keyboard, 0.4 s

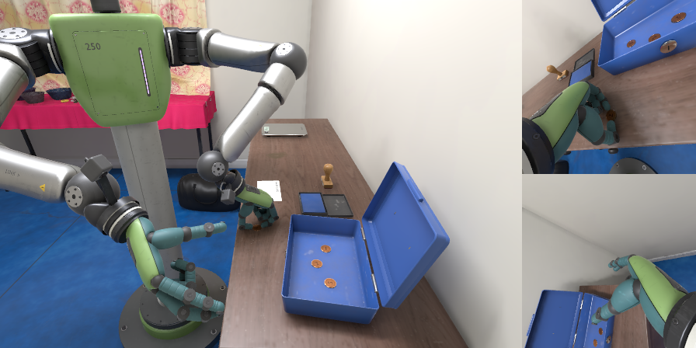R -68 309 300, 96 24 15, 2 45 -89, 96, tips 15 -13 123, 24 105 124, 7 106 125, -10 40 67, -21 39 60. L -9 486 601, 1 100 0, -97 1 -25, 15, tips 15 -20 106, 19 -56 107, 6 -43 74, -10 -40 66, -21 -39 59. Camera 481, -1 47 88, 100 1 0

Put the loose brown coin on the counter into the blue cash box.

L> x5 thumb 0 -5 0 index 0 1 -2 middle 0 0 -4 ring 0 0 -3 little 0 0 -2
